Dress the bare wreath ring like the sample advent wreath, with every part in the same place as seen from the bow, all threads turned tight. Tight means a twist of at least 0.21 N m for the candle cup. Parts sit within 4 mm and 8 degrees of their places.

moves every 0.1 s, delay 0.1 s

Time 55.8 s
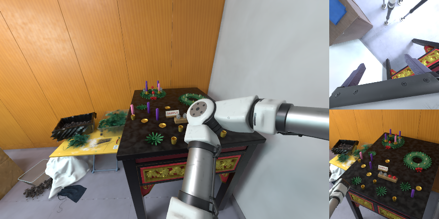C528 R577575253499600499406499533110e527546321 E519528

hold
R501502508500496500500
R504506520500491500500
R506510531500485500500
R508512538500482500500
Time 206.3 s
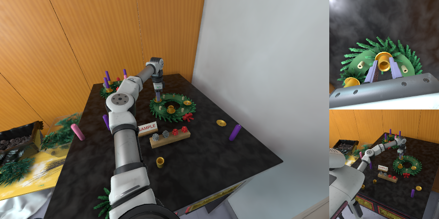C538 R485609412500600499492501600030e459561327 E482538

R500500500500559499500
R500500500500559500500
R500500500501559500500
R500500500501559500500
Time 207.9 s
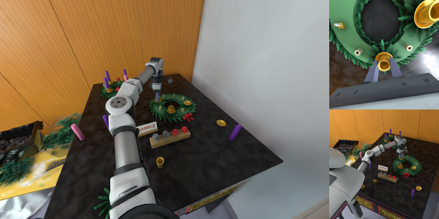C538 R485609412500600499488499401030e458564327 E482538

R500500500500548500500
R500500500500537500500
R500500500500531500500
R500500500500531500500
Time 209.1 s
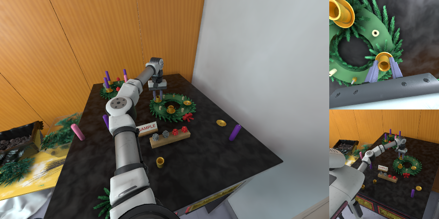C538 R485609412500600499402500482030e458565328 E482538

R500500500500510500500
R500500500500518500500
R500500500500515500500
hold
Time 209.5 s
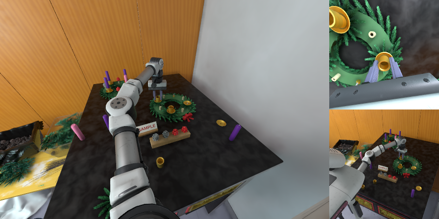C538 R485609412500600499400500497030e458565328 E482538

hold
hold
R500500500500510500500
R500500500500518500500
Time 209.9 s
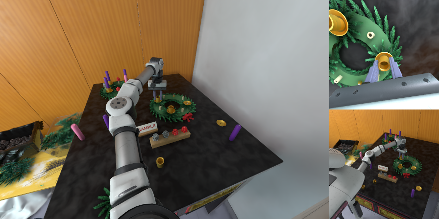C538 R485609412500600499400500503030e458565328 E482538

R500500500500515500500
hold
hold
R500500500500501500511
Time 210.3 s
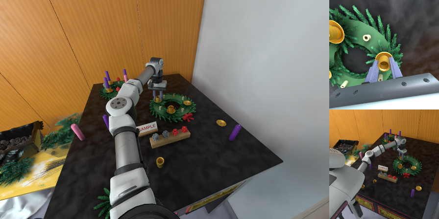C538 R485609412500600499401500516030e458565328 E482538

hold
hold
hold
hold
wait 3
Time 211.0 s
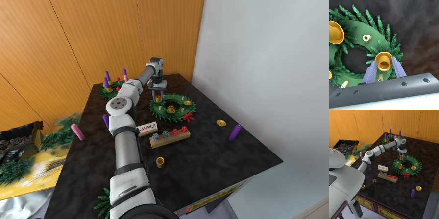C538 R485609412500600499401500516041e458565328 E482538

R499487498
R497474495500500500540
R489468482500501500540
R480473468500502500540
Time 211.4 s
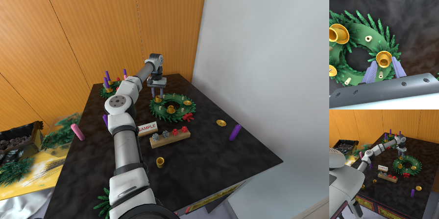C538 R484602411500600499401500517041e458563327 E482538

R472483458500503500540
R470492454500503500540
R470498452499503500540
R470500451499503500527
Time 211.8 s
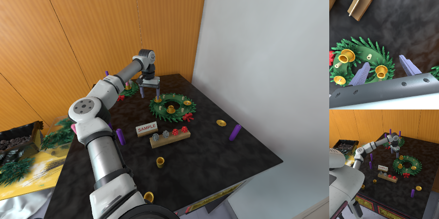C538 R472596391500600500402500521098e435559312 E482538

R469500451499503500500
R469500451
R471500450499502500500e465499453
R473501449499503500500e470492450
